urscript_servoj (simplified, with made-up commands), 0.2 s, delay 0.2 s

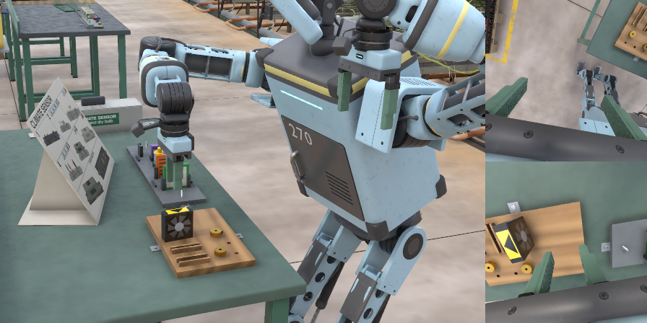R joints 121 29 -97 109 -84 85 -95, 444 -95 122, -1 -1 -100, -11 -99 1, 38. L joints 30 118 35 116 -44 110 -138, 282 367 402, 0 0 -100, 0 -100 0, 110. Torso joints 439. Base. Camera 1077 1249 754, -49 -79 -36, -86 51 4
right: servoj([2.1184, 0.5096, -1.6966, 1.8980, -1.4613, 1.4856, -1.6582])
right: rq_move(167)
left: servoj([0.5190, 2.0555, 0.6107, 2.0221, -0.7680, 1.9210, -2.4160])
left: rq_move(0)
set_torso([0.439])
set_base([0.000, 0.000, 0.0000])

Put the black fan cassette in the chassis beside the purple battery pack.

right: servoj([2.0852, 0.2760, -1.6788, 1.6505, -1.4690, 1.4899, -1.6936])
left: servoj([0.5196, 2.0556, 0.6112, 2.0219, -0.7670, 1.9209, -2.4156])
